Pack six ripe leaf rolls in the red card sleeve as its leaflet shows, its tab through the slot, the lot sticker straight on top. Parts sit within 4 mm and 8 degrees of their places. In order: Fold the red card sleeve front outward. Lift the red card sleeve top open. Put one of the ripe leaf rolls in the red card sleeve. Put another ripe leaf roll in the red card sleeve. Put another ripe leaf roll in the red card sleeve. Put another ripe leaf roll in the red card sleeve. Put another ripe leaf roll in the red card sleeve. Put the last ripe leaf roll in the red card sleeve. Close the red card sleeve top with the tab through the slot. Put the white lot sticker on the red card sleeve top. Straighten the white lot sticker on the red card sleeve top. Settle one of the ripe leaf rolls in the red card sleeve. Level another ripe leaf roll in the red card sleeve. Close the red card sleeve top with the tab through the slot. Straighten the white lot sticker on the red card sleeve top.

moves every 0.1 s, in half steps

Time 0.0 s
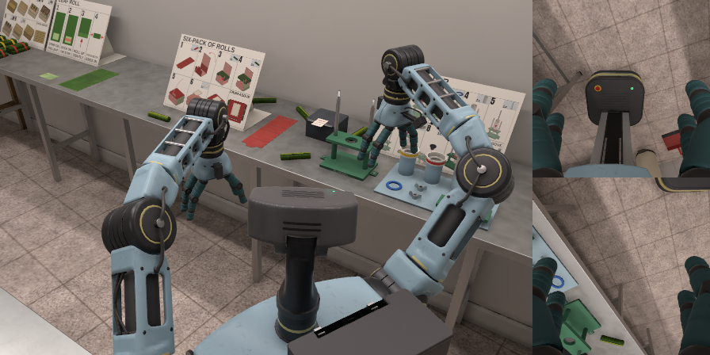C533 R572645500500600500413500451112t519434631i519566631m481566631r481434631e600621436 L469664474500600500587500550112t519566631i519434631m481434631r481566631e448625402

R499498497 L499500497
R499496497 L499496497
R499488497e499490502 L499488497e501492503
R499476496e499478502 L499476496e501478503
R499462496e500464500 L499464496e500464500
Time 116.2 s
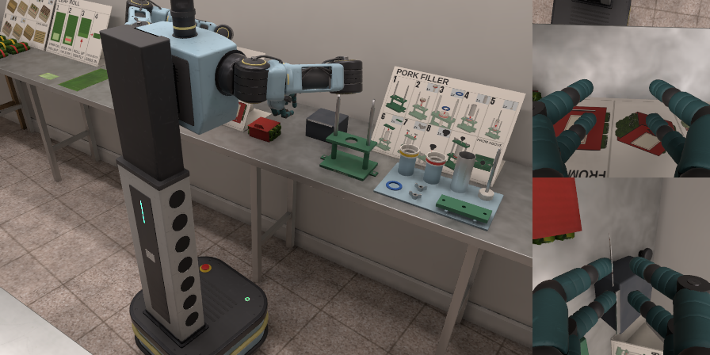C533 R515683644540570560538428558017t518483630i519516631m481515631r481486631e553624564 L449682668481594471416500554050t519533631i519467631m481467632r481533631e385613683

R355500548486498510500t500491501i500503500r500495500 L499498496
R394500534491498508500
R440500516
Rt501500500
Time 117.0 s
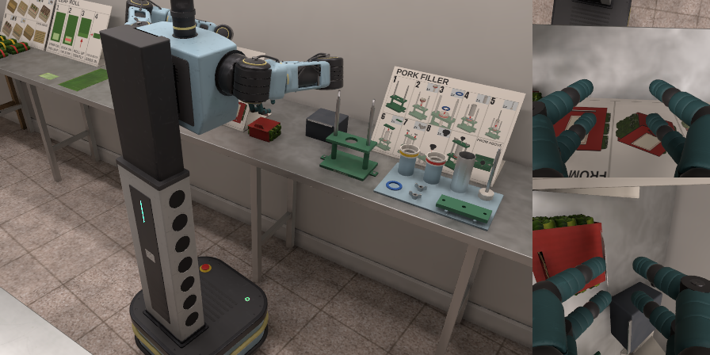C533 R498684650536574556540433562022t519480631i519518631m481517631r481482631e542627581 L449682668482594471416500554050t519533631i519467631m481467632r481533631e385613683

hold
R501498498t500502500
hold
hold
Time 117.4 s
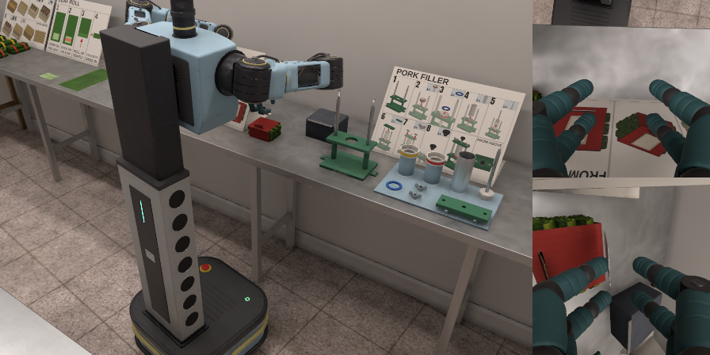C533 R498684650536574556540433562020t519482631i519518631m481517631r481482631e542627581 L449682668482594471416500554050t519533631i519467631m481467632r481533631e385613683

Rt499501501
R501500496
R504506493
R513514487503500499500
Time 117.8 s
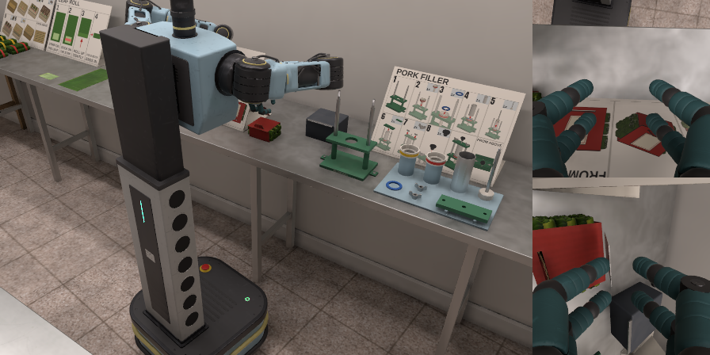C533 R498684649537574556540433562019t518483632i519518631m481518631r481482631e542627581 L449682668482594471416500554050t519533631i519467631m481467632r481533631e385613683

R518520485505500497500
R519522481
R513518486500500500500t501500499
R508514490494500504500
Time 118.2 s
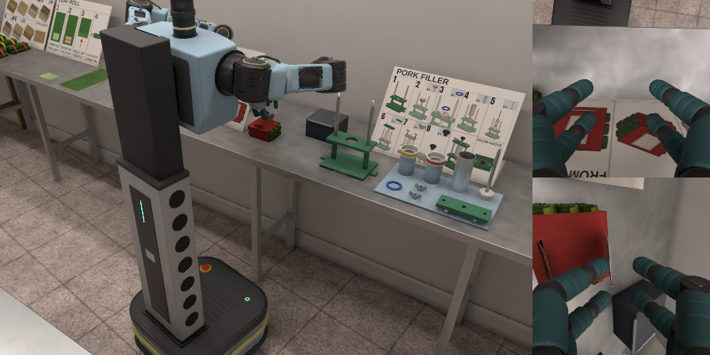C533 R501688647537573557540432561019t519483631i519518631m481518631r481482631e544629578 L449682668482594471416500554050t519533631i519467631m481467632r481533631e385613683

R503512497489500507500t501499499
R501510498487500508500
R499512496479500512500t500499500
R498514493471500518500e503494499
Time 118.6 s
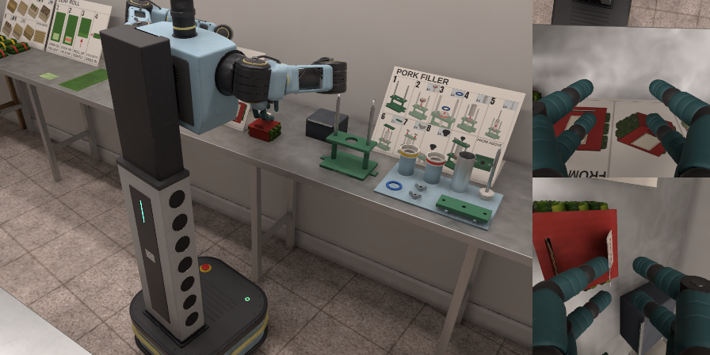C533 R501690647533580550543440567020t519482631i519518631m481518631r481482631e544629577 L449682668482594471416500554050t519533631i519467631m481467632r481533631e385613683

R498518493464500524500e503494499
R499520496462500525500
R501520498461500527500t499500500
R500518500459500526500
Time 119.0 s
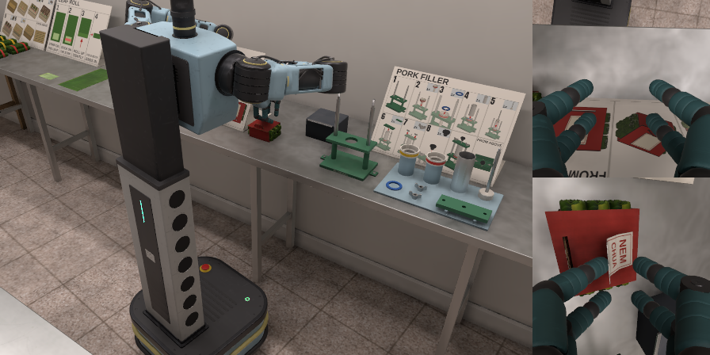C533 R501694646521592532550462578020t519482631i519518631m481518631r481482631e544629577 L449682668482594471416500554050t519533631i519467631m481467632r481533631e385613683

R502516501459500526500
R503514503459500526500
R505514504461500527500
R504514506461500527500
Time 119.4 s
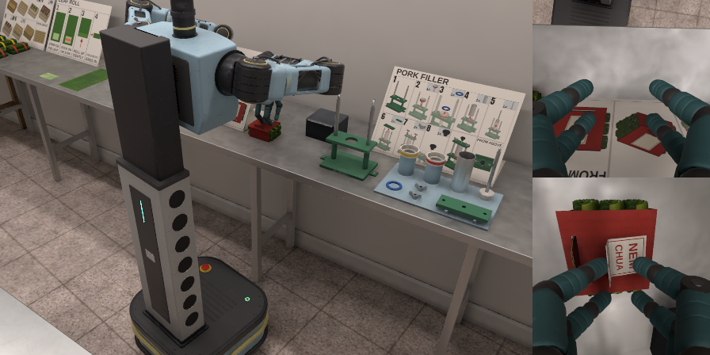C533 R501696647507599509554488583020t518482631i519518631m481518631r481482631e542630580 L449682668482594471416500554050t519533631i519467631m481467632r481533631e385613683

R504512506464500526500
R503514505467500523500
R503510503478500516500
Rt501500501
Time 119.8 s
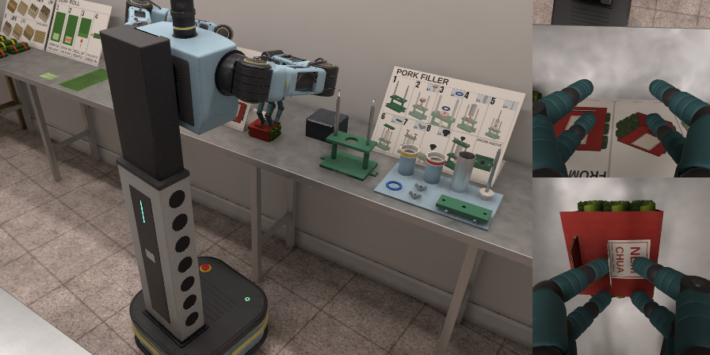C533 R501698647495600492554510584019t518483630i519518631m481518631r481482631e538633583 L449682668482594471416500554050t519533631i519467631m481467632r481533631e385613683

hold
Rt501499501
hold
Ri500501501
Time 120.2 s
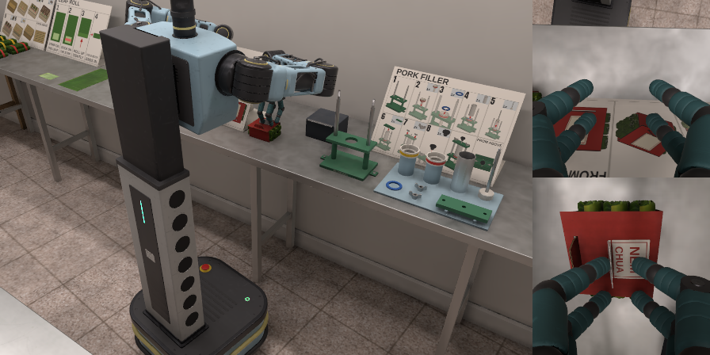C533 R501698647494599492554511584018t519483631i519517630m481518631r481482631e538633584 L449682668482594471416500554050t519533631i519467631m481467632r481533631e385613683

R499502496498500499500t500495501i500504501m500503501r500498501
R497502495493500502500r500498500
R497500495490500505500t500493500i500507501m500505500r500496500
R497500495489500507500t500495500i500508501m500505500
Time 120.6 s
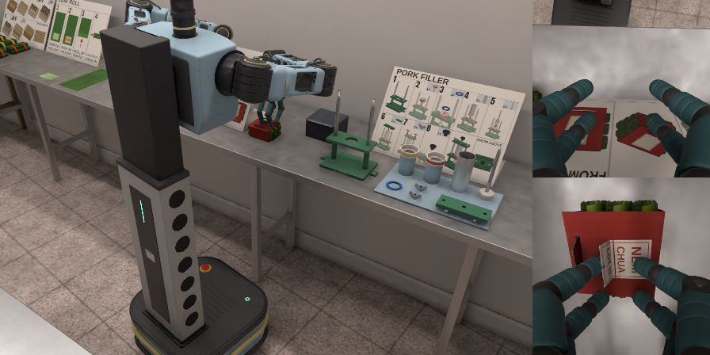C533 R501698647492599488554514583026t519477632i519519630m481520631r481479631e537633584 L449682668482594471416500554050t519533631i519467631m481467632r481533631e385613683

R496500492489500507500t500493499i500510501m500507500r500495500
R496500492487500506500i500511501m500508501
R496500492487500508500t500493499i500514502m500511501r500495500
R497500495487500508500i500515502m500511501
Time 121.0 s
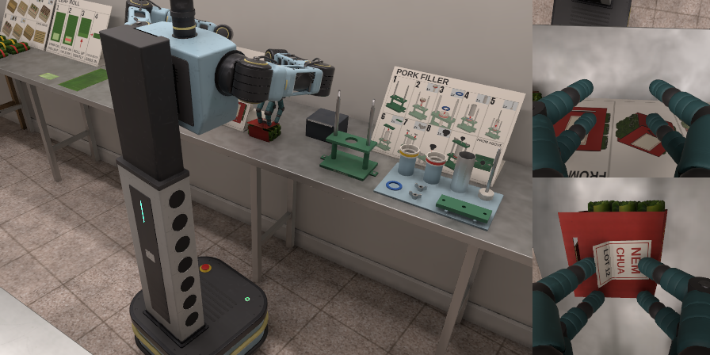C533 R500697646488598482553522582037t519471631i519524630m481525630r481474631e536634586 L449682668482594471416500554050t519533631i519467631m481467632r481533631e385613683

R497498495487500508500t500494500i500516502m500512501r500496500
R497498495487500506500t500497500r500497500
R498498493487500506500t500499500i500512500m500510500r500495500
R498500493487500506500t500501500i500510500
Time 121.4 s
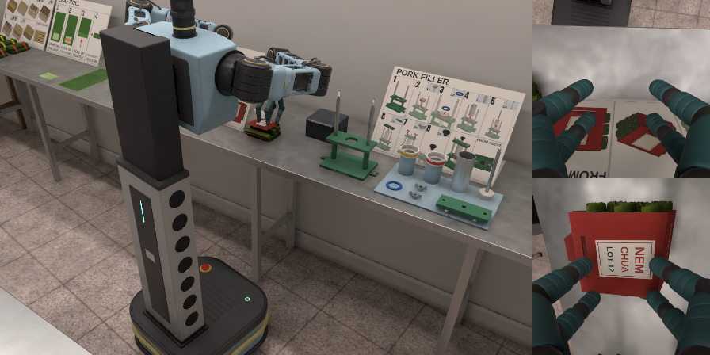C533 R500696646483595475552530580051t519467631i519534631m481534631r481470631e534634587 L449682668482594471416500554050t519533631i519467631m481467632r481533631e385613683

R500500494489500507500m500506500
Rm500503500r500499500
R498498493i500505501m500502501e499494504
R494486485i500504501m500501501
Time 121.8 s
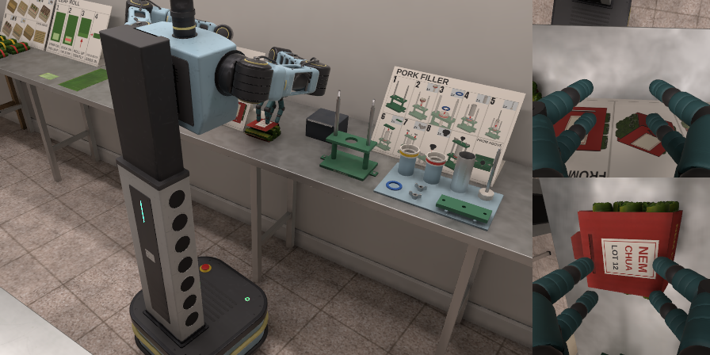C533 R499696645481594471551534579053t519468631i519537631m481537631r481469631e533634588 L449682668482594471416500554050t519533631i519467631m481467632r481533631e385613683

R486480472i500502501m500500501
R477482456m500497500
R472494452i500494500m500495500
R477512461i500493499
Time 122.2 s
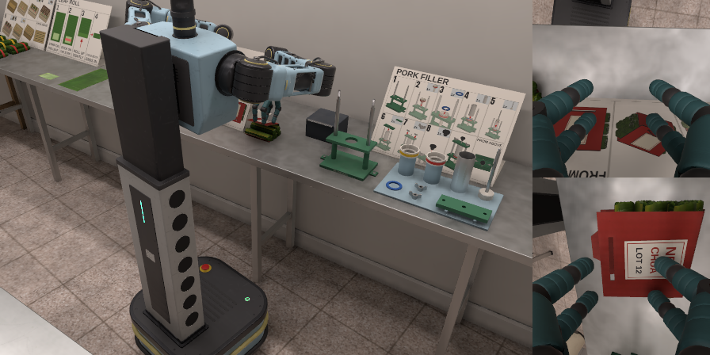C533 R496693639481594472551534579052t519468631i519536632m481534631r481469631e536633585 L449682668482594471416500554050t519533631i519467631m481467632r481533631e385613683

R487520477i500493499m500497500
R495518490i500494499
R501510498
R506504506503500499500i500499500
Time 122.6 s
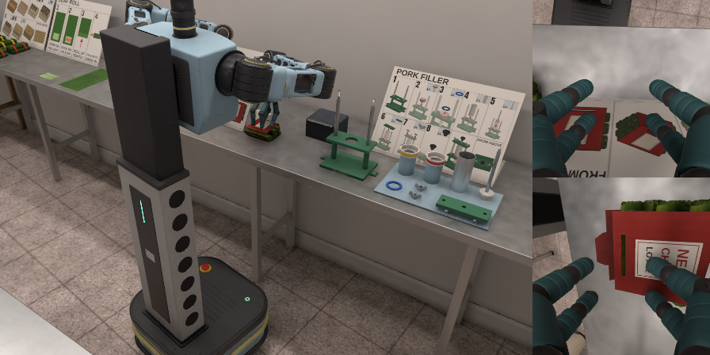C533 R495696638481594471551534579046t519468631i519530631m481532631r481469631e537635584 L449682668482594471416500554050t519533631i519467631m481467632r481533631e385613683

R512500515503500497500i500501500
R514500520506500496500
R514500520
hold
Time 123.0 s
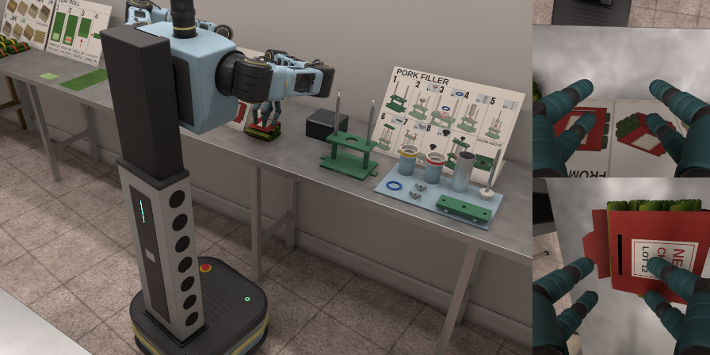C533 R497696641483595473552532580047t519468631i519531631m481531631r481469631e536634585 L449682668482594471416500554050t519533631i519467631m481467632r481533631e385613683

hold
hold
hold
hold
hold
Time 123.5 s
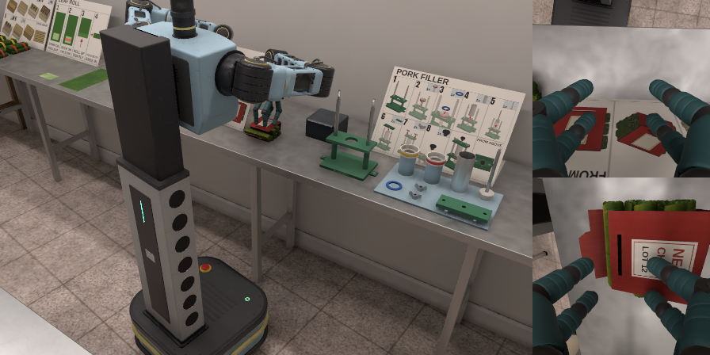C533 R497696642483595474552531580047t519468631i519531631m481531631r481469631e535634586 L449682668482594471416500554050t519533631i519467631m481467632r481533631e385613683

R497480497505500497500
R494462498511500493500t500494500i500507500m500507499r500494500
R486456497524500485500t500484500i500517500m500520499r500483500
R478464497535500478500e523468487
